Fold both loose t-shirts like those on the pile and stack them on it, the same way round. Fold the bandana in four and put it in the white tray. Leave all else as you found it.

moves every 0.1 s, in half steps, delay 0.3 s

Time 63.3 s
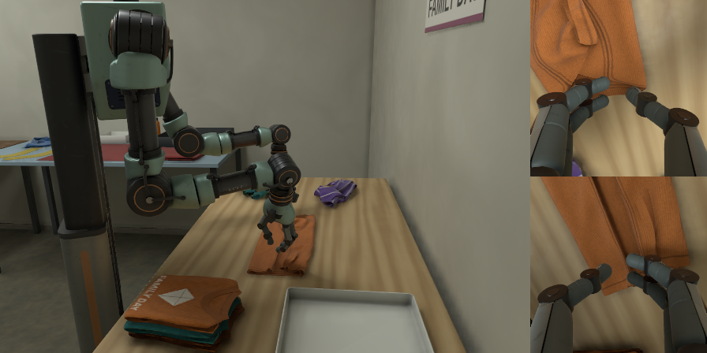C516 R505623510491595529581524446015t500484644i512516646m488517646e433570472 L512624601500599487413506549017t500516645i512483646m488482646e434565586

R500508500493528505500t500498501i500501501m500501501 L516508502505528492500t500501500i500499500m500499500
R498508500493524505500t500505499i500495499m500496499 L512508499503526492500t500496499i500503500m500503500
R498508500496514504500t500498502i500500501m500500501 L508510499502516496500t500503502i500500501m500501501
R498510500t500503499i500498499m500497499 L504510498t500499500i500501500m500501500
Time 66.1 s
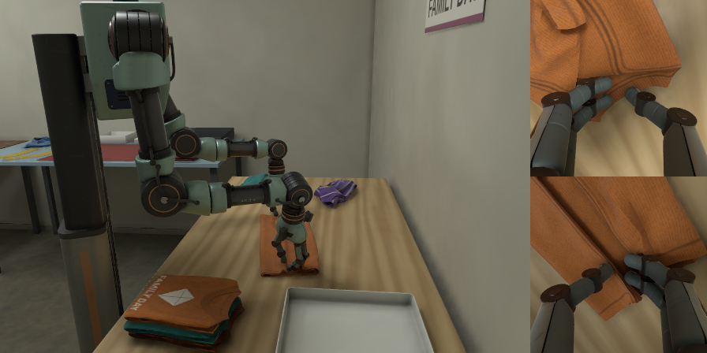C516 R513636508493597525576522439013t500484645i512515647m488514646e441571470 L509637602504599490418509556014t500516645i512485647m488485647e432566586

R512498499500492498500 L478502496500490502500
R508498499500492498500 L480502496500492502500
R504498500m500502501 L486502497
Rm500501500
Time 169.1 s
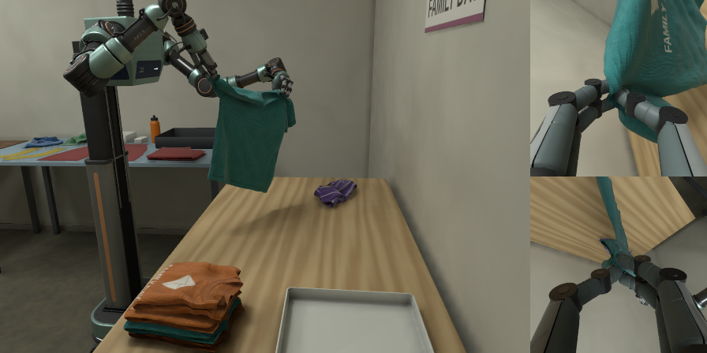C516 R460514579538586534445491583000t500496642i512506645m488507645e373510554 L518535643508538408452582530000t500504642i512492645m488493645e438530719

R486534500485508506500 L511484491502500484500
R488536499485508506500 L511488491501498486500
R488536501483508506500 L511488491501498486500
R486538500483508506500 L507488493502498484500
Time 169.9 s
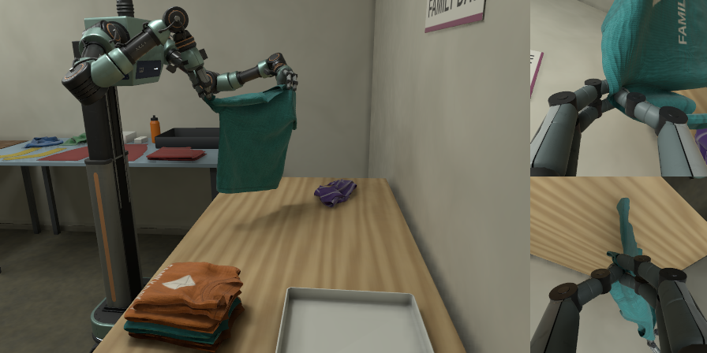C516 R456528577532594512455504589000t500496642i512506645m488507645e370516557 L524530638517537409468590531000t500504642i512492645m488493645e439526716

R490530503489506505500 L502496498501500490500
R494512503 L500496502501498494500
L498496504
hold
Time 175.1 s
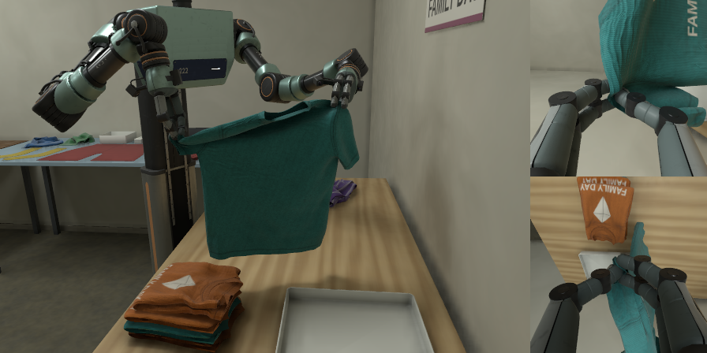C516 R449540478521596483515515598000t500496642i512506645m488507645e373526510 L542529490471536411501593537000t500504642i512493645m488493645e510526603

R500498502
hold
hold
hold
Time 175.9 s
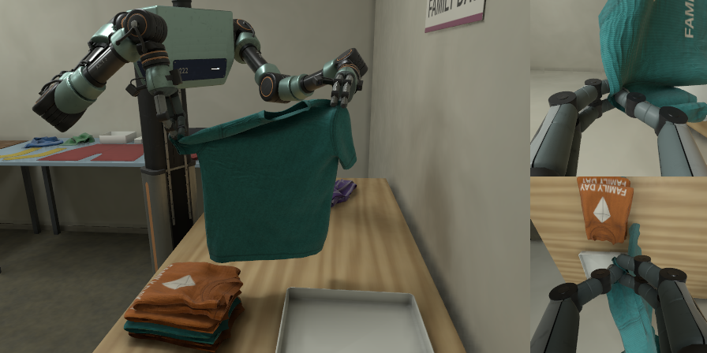C516 R449540478521596482515515598000t500496642i512506645m488507645e373526510 L542529490471536411501593537000t500504642i512493645m488493645e510526603

hold
hold
hold
hold
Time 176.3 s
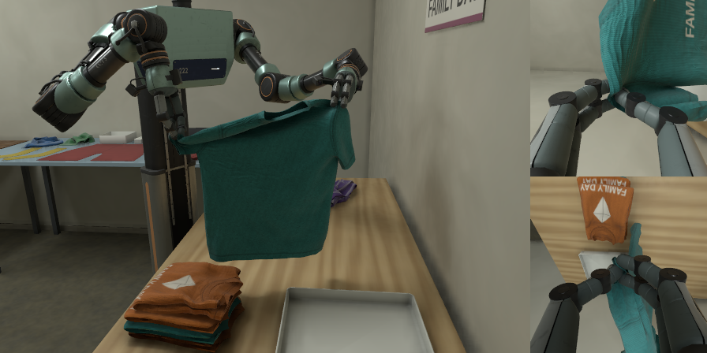C516 R449540478521596482515515598000t500496642i512506645m488507645e373526510 L542529490471536411501593537000t500504642i512493645m488493645e510526603

hold
hold
hold
hold
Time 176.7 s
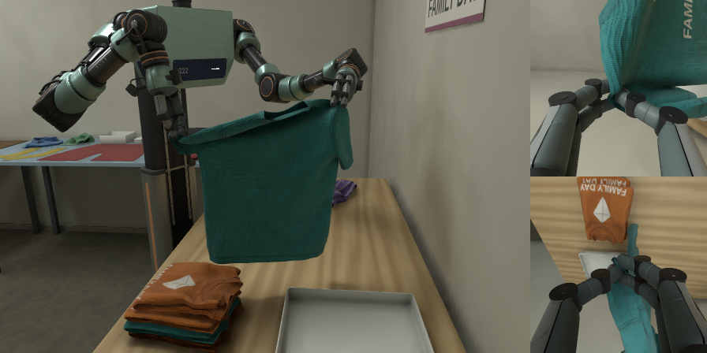C516 R449540478521596482515515598000t500496642i512506645m488507645e373526510 L542529490471536411501593537000t500504642i512493645m488493645e510526603

hold
hold
hold
hold
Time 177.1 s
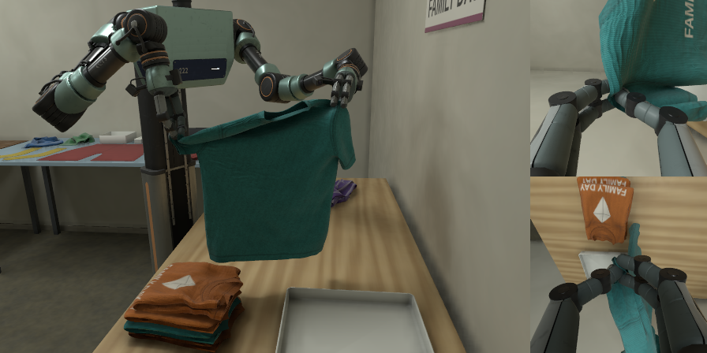C516 R449540478521596482515515598000t500496642i512506645m488507645e373526510 L542529490471536411501593537000t500504642i512493645m488493645e510526603

hold
hold
hold
hold
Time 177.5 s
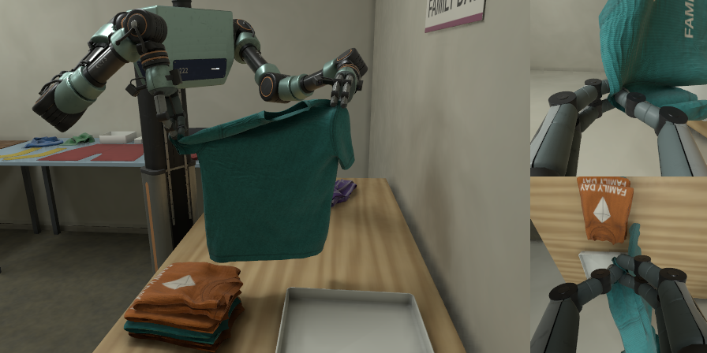C516 R449540478521596482515515598000t500496642i512506645m488507645e373526510 L542529490471536411501593537000t500504642i512493645m488493645e510526603

R497500506 L500500504
R498520516502498498500 L499516506
R499540528506494499500 L499532506502500500500
R498550536508492497500 L499540508
R498550538508492497500 L499540508
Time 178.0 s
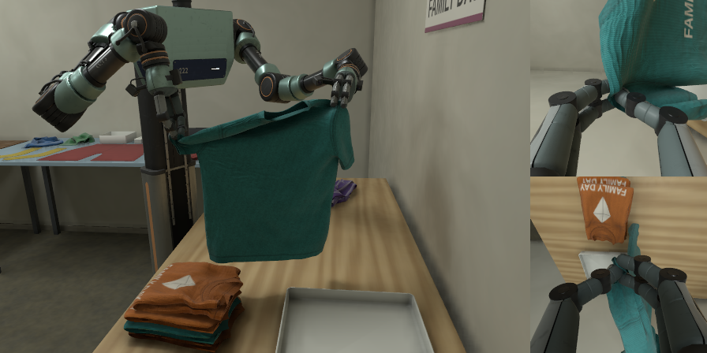C516 R449540478521596482515515598000t500496642i512506645m488507645e373526510 L542529490471536411501593537000t500504642i512493645m488493645e510526603

R498546536508494497500 L501540510502500500500
R498544536508494497500 L501538512
R498542536508492497500 L500538514502498500500
R498540534508492497500 L499536514502498500500
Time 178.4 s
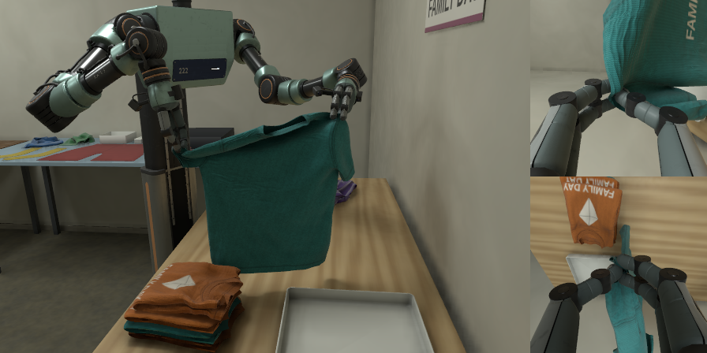C516 R449550484523597488510509599000t500496642i512506645m488506645e367527513 L542537491471537412501592538000t500504642i512493645m488493645e509528604

R498538534508494497500 L500534518504500500500
R498536536509494495500 L499534526506500501500
R500532538511494493500 L500534536506500501500
R498530540511494493500 L499532544506500499500
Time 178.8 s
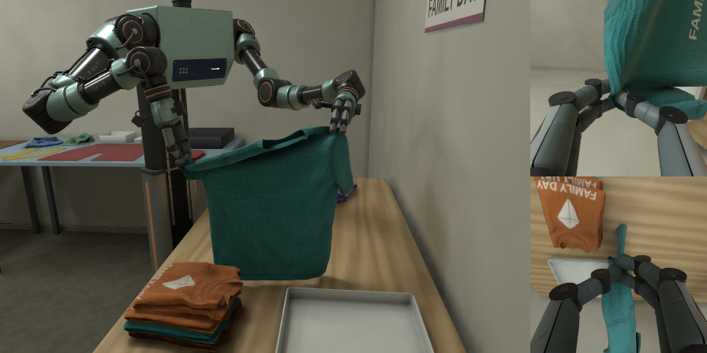C516 R449559491526596496505503600000t500496642i512506645m488506645e363529517 L542545492472538412500592540000t500504642i512493645m488493645e509530606

R498528538509494493500 L501530548506500499500
R498528536509494493500 L501532550
R499528532511494493500 L501534548506500501500
R499530530509496493500 L501534544506498501500
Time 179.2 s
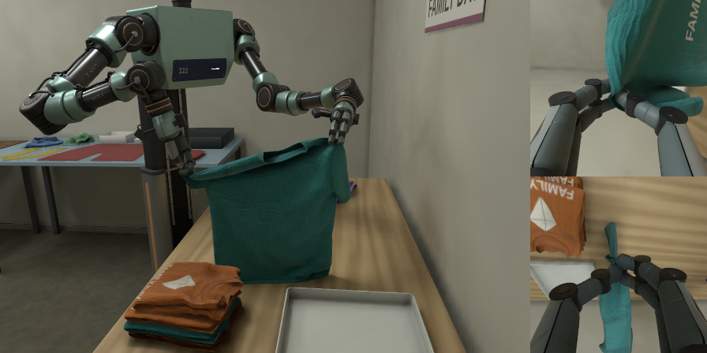C516 R450567499530595504501496600000t500496642i512506645m488506645e358530521 L542553498472542414500590543000t500504642i512493645m488493645e507535610

R499532528505498490500 L502534540506498499500
R497532526500500486500 L498536538504498498500
R497534524496502483500 L498536536502496498500
R497536524496502483500 L498540536504496498500
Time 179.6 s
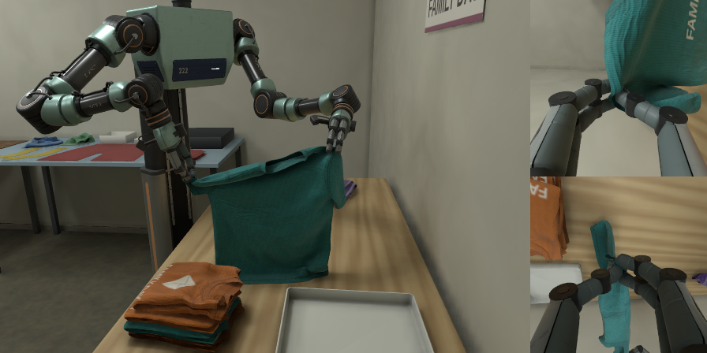C516 R450573505534593511497489599000t500496642i512506645m488506645e355530524 L543561508473546415500588547000t500504642i512493645m488493645e505542616

R498534522496502483500 L501538532504496498500
R498534520496502483500 L501538530504496498500
R496538518496502483500 L501540530504496498500
R496536516496502485500 L501540528
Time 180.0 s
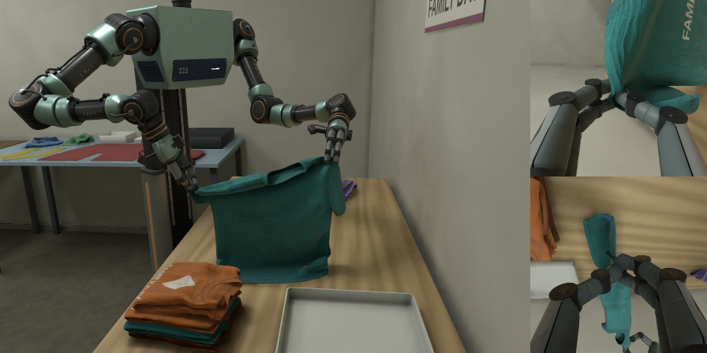C516 R450581510544589510497491600000t500496642i512506645m488506645e348527528 L542569515475548416500587550000t500504642i512493645m488493645e501547621

R497522510497502492500 L500524520502498498500
R499506506 L499508510
hold
R500498502500500500500
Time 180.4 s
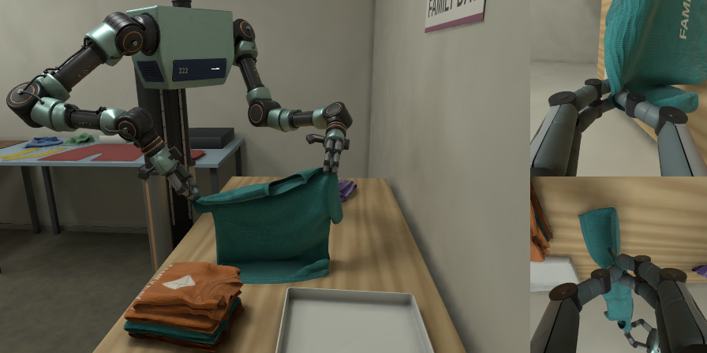C516 R449589513554584507497494600000t500496642i512506645m488506645e343527534 L543577520478551417500585552000t500504642i512493645m488493645e499550626

hold
hold
B499502500
B494510500
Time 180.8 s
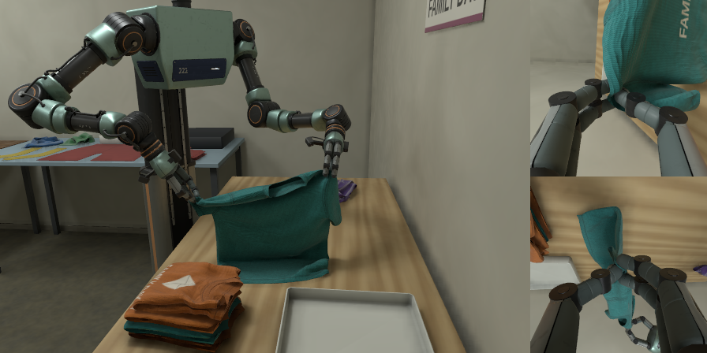C516 R449590513555583506497494600000t500496642i512506645m488506645e343528536 L543579521478552417500585553000t500504642i512493645m488493645e499550626

B485523500
L503496510498500500500 B476535500
B471544500
B471544500
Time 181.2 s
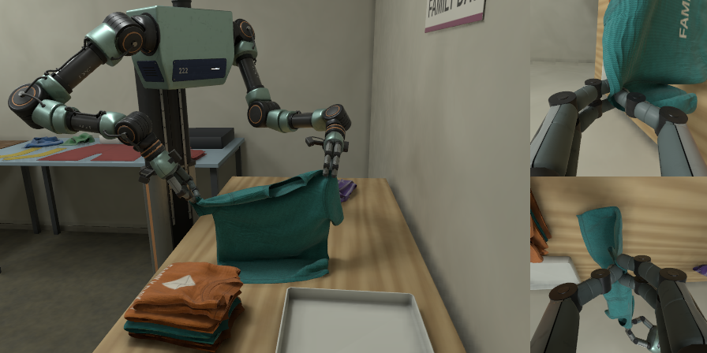C516 R450590514556583506497494600000t500496642i512506645m488506645e343528537 L543579522478552417500585553000t500504642i512493645m488493645e499550628

B474540500
B481528500
B491514500
hold
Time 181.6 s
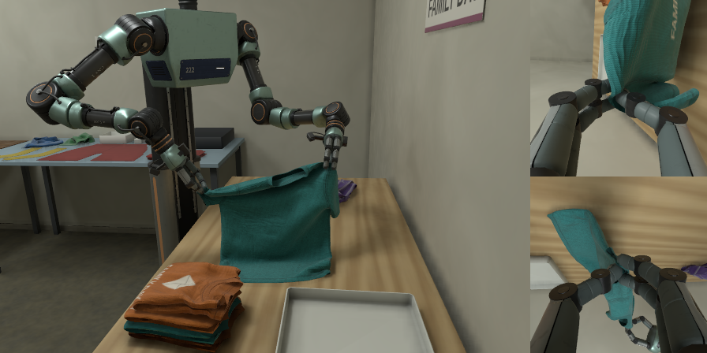C516 R452589535555583506497495600000t500496642i512506645m488506645e346528557 L546578543478551417500585552000t500504642i512493645m488493645e502551648

hold
hold
hold
hold
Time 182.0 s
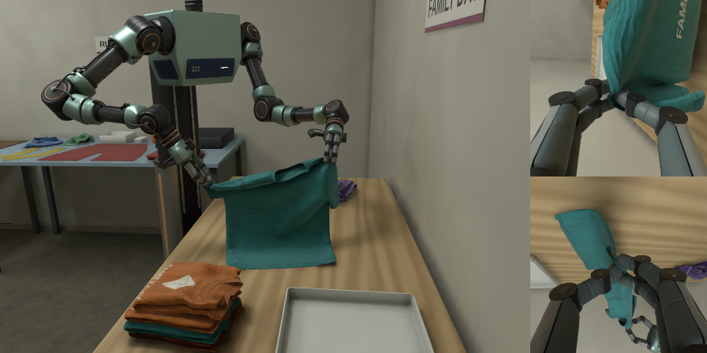C516 R454589545555583506498495600000t500496642i512506645m488506645e347528566 L547578553478551417500585552000t500504642i512493645m488493645e503550656

hold
hold
L498500498
hold
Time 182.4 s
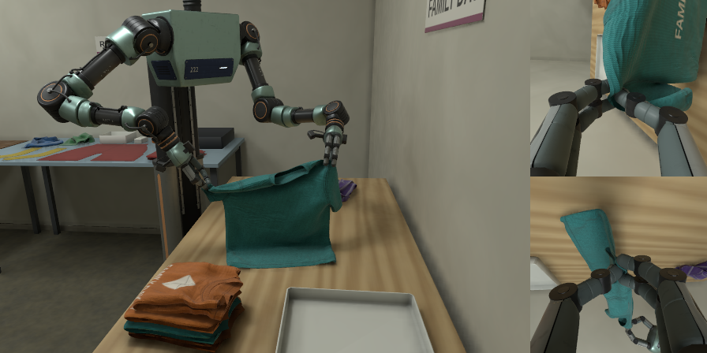C516 R454590543555583506497494600000t500496642i512506645m488506645e347528565 L547579551478551417500585553000t500504642i512493645m488493645e503551656

hold
hold
hold
hold
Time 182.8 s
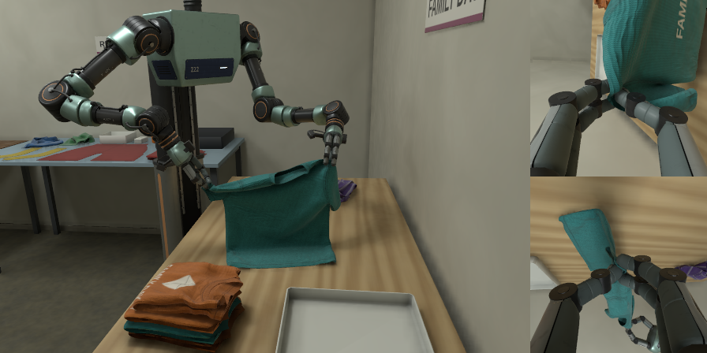C516 R454590543555583506497494600000t500496642i512506645m488506645e347528566 L547579551478551417500585553000t500504642i512493645m488493645e503550656

hold
hold
hold
hold
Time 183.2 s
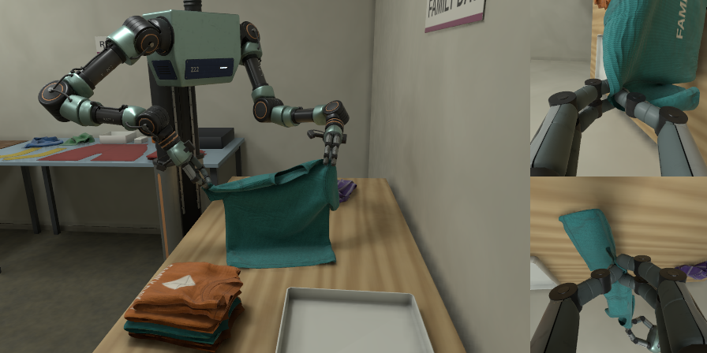C516 R454590543555583506497494600000t500496642i512506645m488506645e347528566 L547579551478551417500585553000t500504642i512493645m488493645e503551656

hold
hold
hold
hold
hold
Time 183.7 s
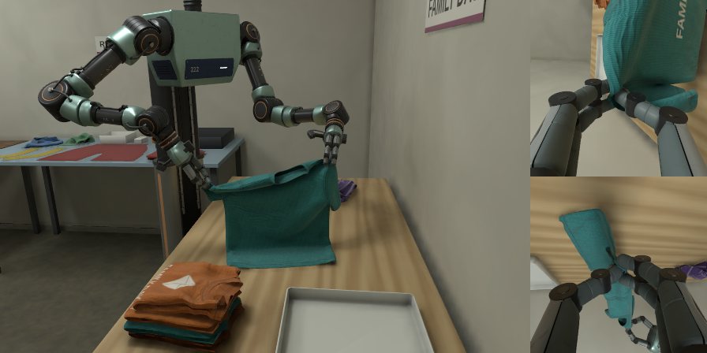C516 R454590543555583506497494600000t500496642i512506645m488506645e347528566 L547579551478551417500585553000t500504642i512493645m488493645e503551656

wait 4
R519512508496502500500 L519514510502496496500
R539528514494504499500 L538530518505492494500
R548536519492506499500 L548538523507492493500
R544534521492506501500 L544536523505492492500
R538534520492506501500 L540540524507490493500
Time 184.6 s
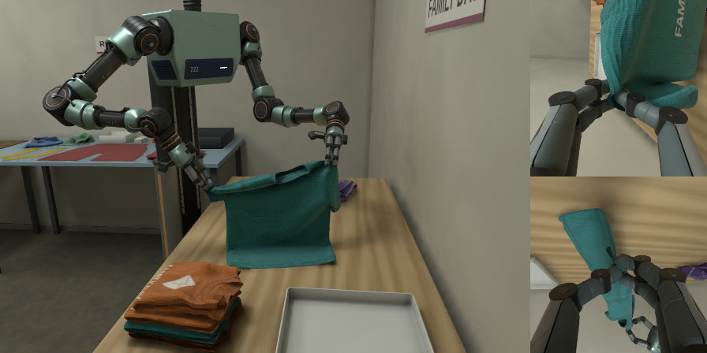C516 R455591543555583505498495600000t500496642i512506645m488506645e349532568 L548580551480552417500585553000t500504642i512493645m488493645e503550656

R532534522492506499500 L531540526507490493500
R526534523492504499500 L523538527507490493500
R520534524492504499500 L519538530507490493500
R515532526490506499500 L515538530507490493500
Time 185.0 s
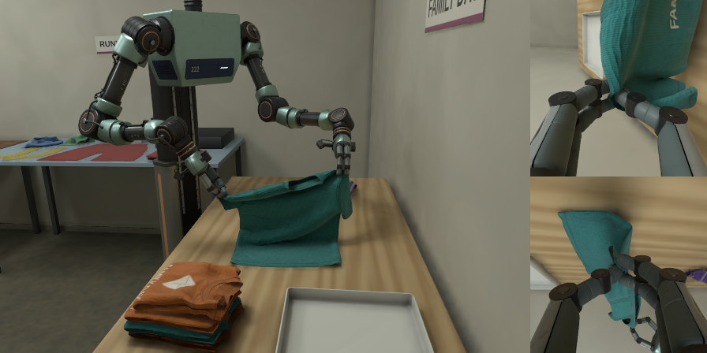C516 R465600547556583498502501600000t500496642i512506645m488506645e363551588 L559590556489557419501582558000t500504642i512493645m488493645e507550659

R509532527492506499500 L511536531507492493500
R503532528 L502538534507494495500
R497530530 L498538534508498497500
R491532531 L492540535510500499500
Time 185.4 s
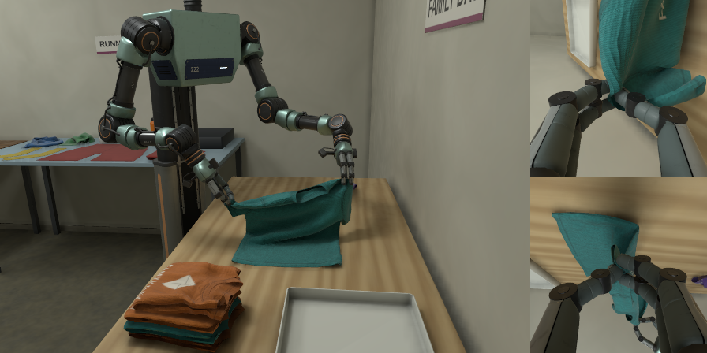C516 R469607552556582491506507600000t500496642i512506645m488506645e372556604 L563598562497562421501579562000t500503642i512493645m488493645e507552662

R486532533 L490538537510500501500
R484532535 L484540540510500501500
R482530538 L481540542510500499500i500516492
R480530540 L479540542510500499500
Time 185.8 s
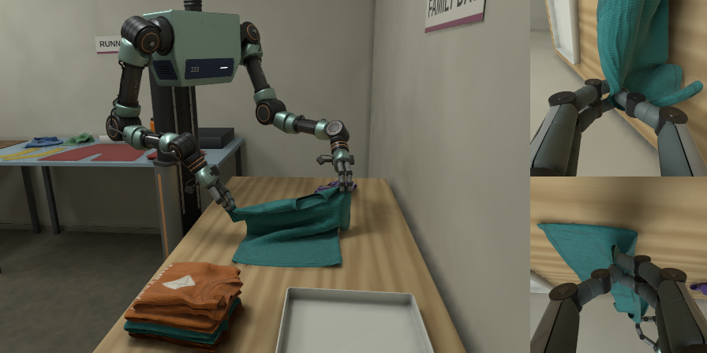C516 R469614558556582490507508599000t500496642i512506645m488506645e375556613 L562607569499566425501575566000t500503642i512493645m488493645e505554665

R478528538 L479536542510500499500
R478528538 L477536544510500501500
R478526536 L479534542510500501500
R478522538500500502500 L479532542508500499500
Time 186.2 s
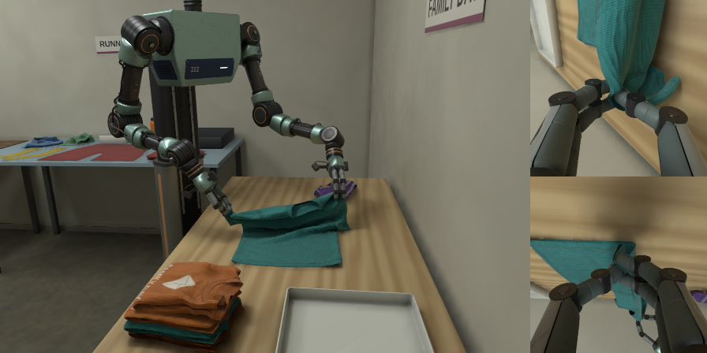C516 R465621565556582490507508599000t500496642i512506645m488506645e374554621 L559616578499572430501570572000t500503641i512493645m488493645e502556670

R476522538 L477532544508500499500
R474522539 L473530545506500499500
R472522539502498502500 L471530547506500501500
R474518537 L471528545508500501500
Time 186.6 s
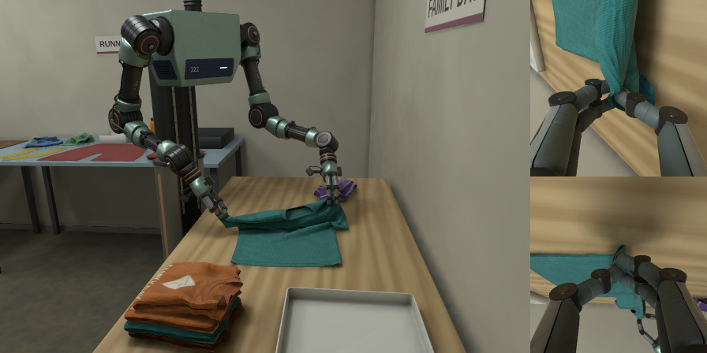C516 R461626572556582490507508599000t500496642i512506645m488506645e372552628 L555622585499576435501565576000t500503641i512493645m488493645e498558675

R476516538502500502500 L473526541508500501500
R480516536502500502500 L478524540506500499500
R484514533502498502500 L484520537506500499500
R491510527502498500500 L490518533
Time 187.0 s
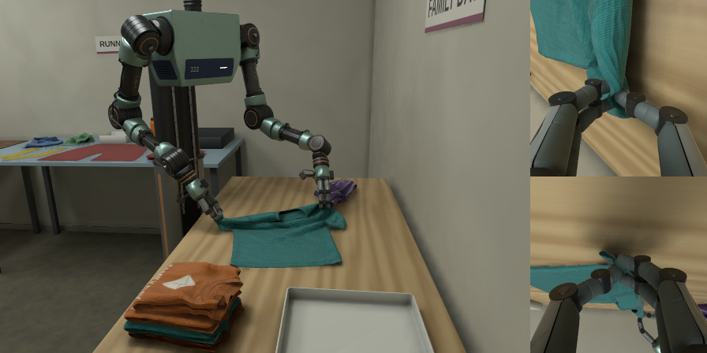C516 R455631581555583491506507600000t500496642i512506645m488506645e370548634 L549629596499579439501561579000t500503641i512493645m488493645e493560681

R493508525504496498500 L495516530504500500500
R498506522505496494500 L497512524504500500500
R498504518505496494500 L498508518
R499502512 L499504512502500500500
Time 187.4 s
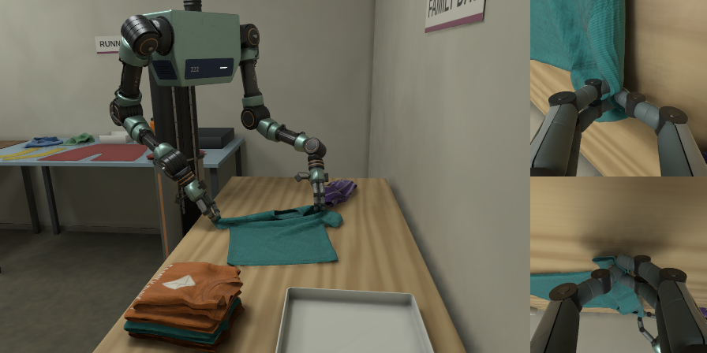C516 R453634587554584493505506600000t500496642i512506645m488506645e370546638 L546634603499581442501558581000t500503641i512492645m488493645e489561686

hold
R498500502
hold
hold
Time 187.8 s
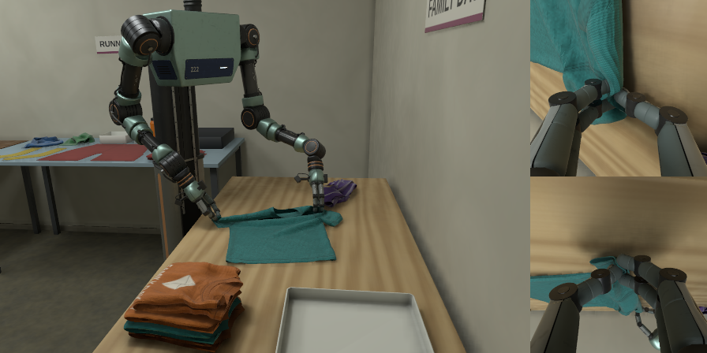C516 R453635590556582496503503600000t500496642i512506645m488506645e370545639 L546636606499582443501557582000t500503641i512492645m488493645e489561688

hold
R500498500 L498500500
hold
hold
R500500500
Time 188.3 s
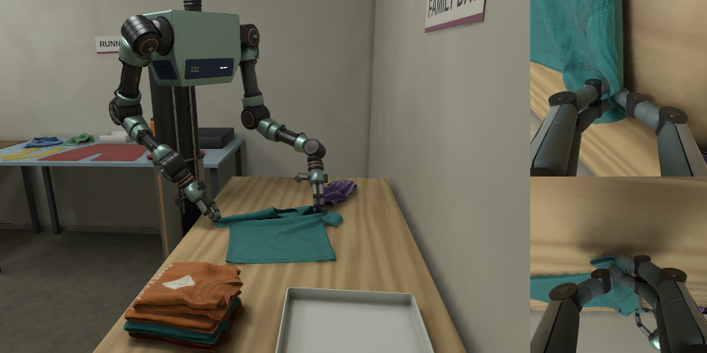C516 R453635590556582496503503600000t500496642i512506645m488506645e370545639 L546636606499583444501556583000t500503641i512492645m488493645e489561688

hold
hold
hold
hold
hold
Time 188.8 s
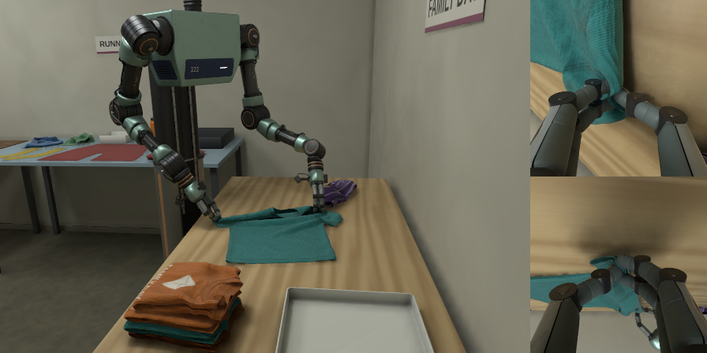C516 R453635590556582496503503600000t500496642i512506645m488506645e370545639 L545636606499583444501556583000t500503641i512492645m488493645e489561688

L499498506502500500500
R498498502 L501498510506498499500
R500498504 L500498514508498499500
L501498512506498501500
L502498514506498501500
R498498502 L502498514506498499500
R498498504 L500498514508500499500
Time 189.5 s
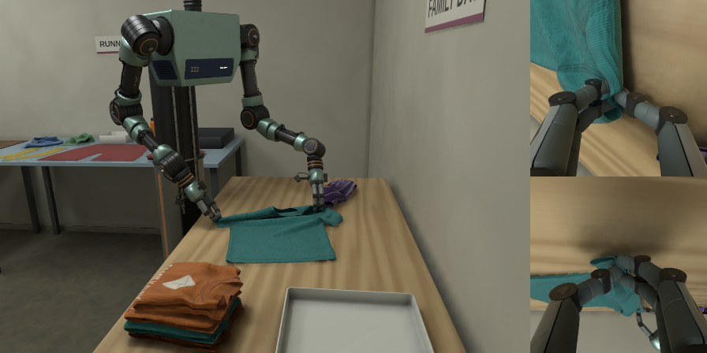C516 R453635590556582496503503600000t500496642i512506645m488506645e370545639 L546636608500584446500554584000t500503641i512492645m488493645e489561688

R498500504 L501498512508500499500
Rt500512494i500489495m500489495 L501498512510500501500t500490495i500511495m500511495
Rt500499500i500500499m500500499 L499500514514500501500t500502501i500501499m500501499
Rt500491503i500507501m500506501 L501498510516500500500t500511504i500494501m500494501
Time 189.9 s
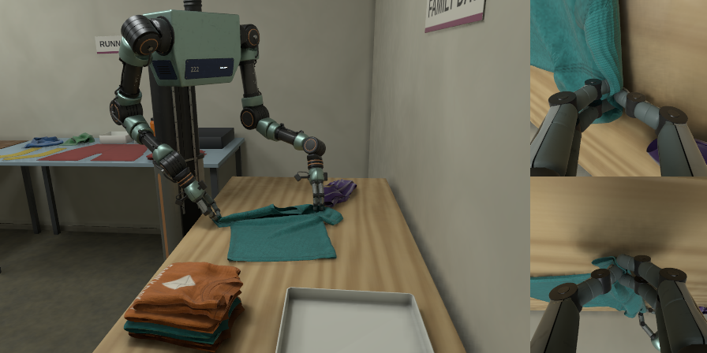C516 R453635591556582496502503600000t500496642i512506645m488506645e370545639 L546636611500587451500549587000t500503641i512492645m488493645e488562689

R498498502t500489504i500508502m500508502 L499498508516500500500t500513504i500493501m500492501
Rt500486503i500511501m500511502 L499498506516500500500t500516503i500490501m500489501
Rt500492501i500506500m500506501 L497498506518500500500t500508501i500494501m500494501
Rt500494500i500506500m500506500 L497498506518500500500t500507500i500494500m500494500
